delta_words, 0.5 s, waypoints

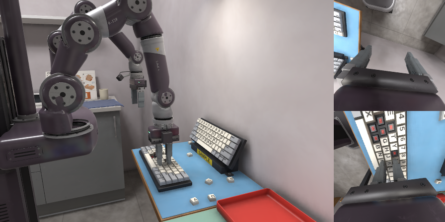R -15 326 666, 0 100 0, 95 0 32, 22. L -149 192 1032, 0 100 0, -44 0 90, 94. Base. Camera 369, 0 22 98, 100 2 0

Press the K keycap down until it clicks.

R up 5 close 14 L right 0 B500500500
